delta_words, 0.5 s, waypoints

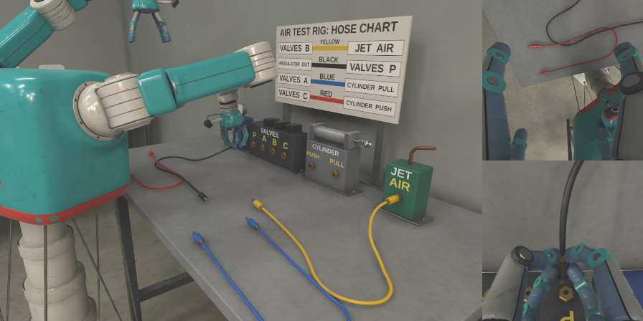R -21 324 1154, 14 98 11, 20 -14 97, 13, tips 0 -11 121, 11 0 122, 0 15 122, -16 0 122. L -285 -24 1139, 0 100 -1, 90 0 -44, 126, tips 0 73 123, 73 0 123, 0 -73 123, -73 0 123. Base. Camera 385, 0 31 95, 100 1 0

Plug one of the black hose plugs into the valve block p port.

R right 12 down 3 away 13 tipaway 0 close 13t500530473i458500453m500457455r544500454 L right 0 B500500500
